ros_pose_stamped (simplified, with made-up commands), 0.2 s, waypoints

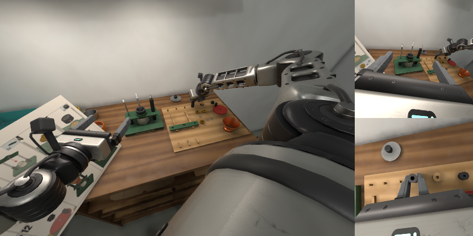R 474 -558 66, 53 -23 -82, -40 -92 0, 19. L 431 -88 241, 63 -76 -17, -77 -64 0, 106. Base. Head -44 44. Camera 99 -57 504, 52 -50 -69, -70 -72 0
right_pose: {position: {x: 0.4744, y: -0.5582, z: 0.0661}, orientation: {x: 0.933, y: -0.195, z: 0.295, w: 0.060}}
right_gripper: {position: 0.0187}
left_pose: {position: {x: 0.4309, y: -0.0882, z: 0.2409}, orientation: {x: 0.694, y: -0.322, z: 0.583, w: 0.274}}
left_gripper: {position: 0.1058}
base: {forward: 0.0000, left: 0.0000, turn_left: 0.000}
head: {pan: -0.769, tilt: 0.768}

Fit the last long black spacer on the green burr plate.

right_pose: {position: {x: 0.4743, y: -0.5575, z: 0.0761}, orientation: {x: 0.934, y: -0.189, z: 0.296, w: 0.059}}
right_gripper: {position: 0.0000}
left_pose: {position: {x: 0.4309, y: -0.0883, z: 0.2409}, orientation: {x: 0.694, y: -0.322, z: 0.583, w: 0.274}}
